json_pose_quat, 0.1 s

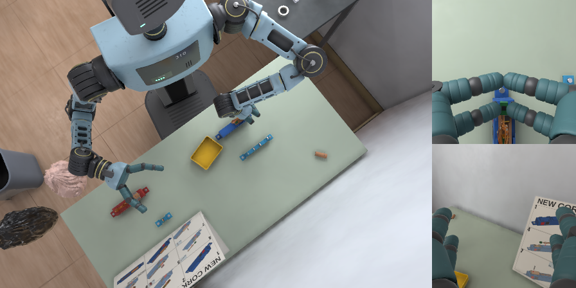R 423 -221 331, 74 67 -8, 67 -74 4, 112, tips 19 -66 131, 19 66 131, -19 66 131, -19 -66 131. L 296 222 60, 8 53 -84, 97 14 18, 0, tips 19 6 108, 19 -7 108, -19 -11 109, -19 11 109. Base. Camera 503 -39 1221, -12 6 -99, 45 89 0
{"right": {"position": [0.423, -0.221, 0.331], "rotation": [0.231, -0.683, -0.277, -0.636], "gripper": 0.112, "thumb": [0.019, -0.066, 0.131], "index": [0.019, 0.066, 0.131], "middle": [-0.019, 0.066, 0.131], "ring": [-0.019, -0.066, 0.131]}, "left": {"position": [0.296, 0.222, 0.060], "rotation": [0.145, -0.610, -0.742, -0.239], "gripper": 0.000, "thumb": [0.019, 0.006, 0.108], "index": [0.019, -0.007, 0.108], "middle": [-0.019, -0.011, 0.109], "ring": [-0.019, 0.011, 0.109]}, "base": [0.000, 0.000, 0.000]}

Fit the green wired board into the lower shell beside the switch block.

{"right": {"position": [0.424, -0.221, 0.331], "rotation": [0.231, -0.682, -0.277, -0.636]}, "left": {"position": [0.306, 0.186, 0.060], "rotation": [0.187, -0.618, -0.735, -0.205], "thumb": [0.019, 0.005, 0.108], "index": [0.019, -0.006, 0.108], "middle": [-0.019, -0.007, 0.107], "ring": [-0.019, 0.007, 0.107]}}
